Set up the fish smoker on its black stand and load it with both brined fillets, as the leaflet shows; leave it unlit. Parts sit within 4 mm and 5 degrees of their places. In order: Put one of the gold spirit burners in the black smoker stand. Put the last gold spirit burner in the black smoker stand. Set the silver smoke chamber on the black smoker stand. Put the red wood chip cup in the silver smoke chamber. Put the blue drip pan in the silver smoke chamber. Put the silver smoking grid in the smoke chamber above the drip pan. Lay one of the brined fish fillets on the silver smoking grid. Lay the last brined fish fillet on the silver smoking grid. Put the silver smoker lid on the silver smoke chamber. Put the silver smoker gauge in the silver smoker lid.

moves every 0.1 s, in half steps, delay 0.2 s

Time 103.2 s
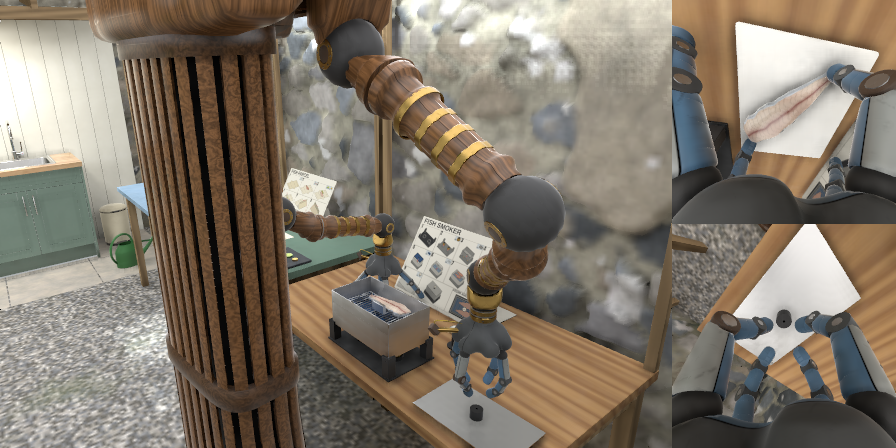C519 R581687497500600500580500559049t500465679i535500679m500534679r466500679e565554416 L538707646500600500500500600151t500587680i633500668m500416679r369500669e455606591

L498488500i492500505r508500505
L498474498i492500504r508500505
L498452498r508500504
L495430497
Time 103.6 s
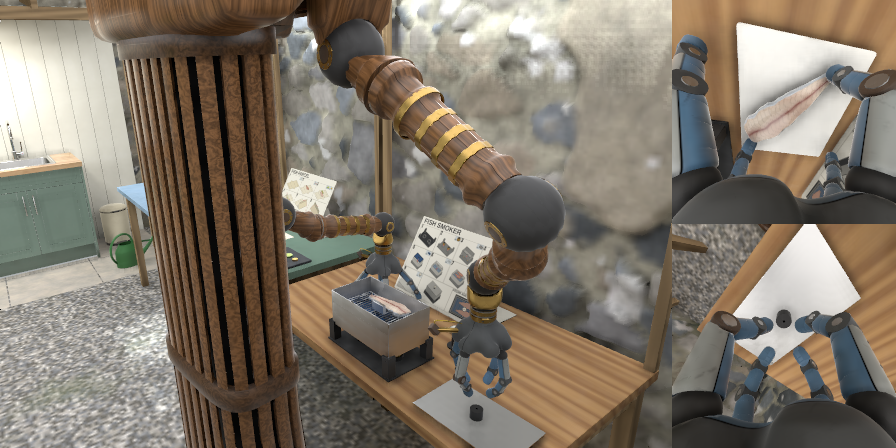C519 R581687497500600500580500559049t500465679i535500679m500534679r466500679e565554416 L538703646500600500500500600150t500587679i623500674m500417679r378500674e454606591

L495412495500498500500i495500502r504500502
L496404491i495500502r504500501
L495400489498496500500
L495400487498496500500
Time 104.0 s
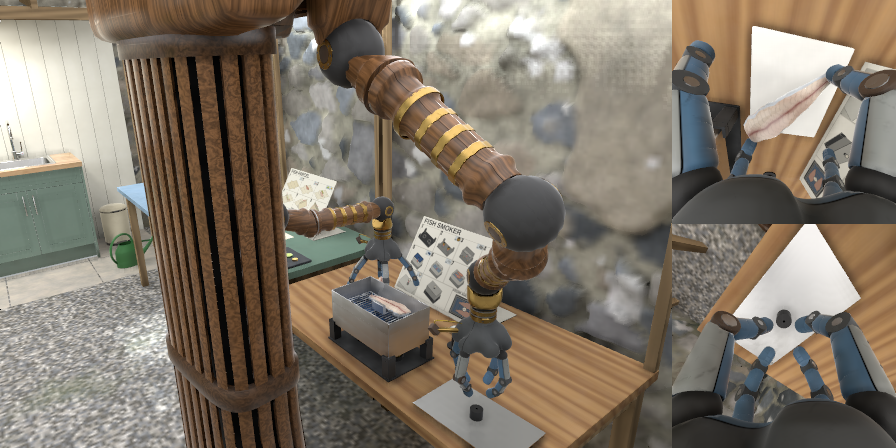C519 R580687497500600500580500559049t500465679i535500679m500534679r466500679e565554416 L538683644501600501498499600150t500587679i617500676m500417679r384500677e448608590

L493408479498494500500
L490418465500490500500
L484436446500484500500
L479454431500480500500
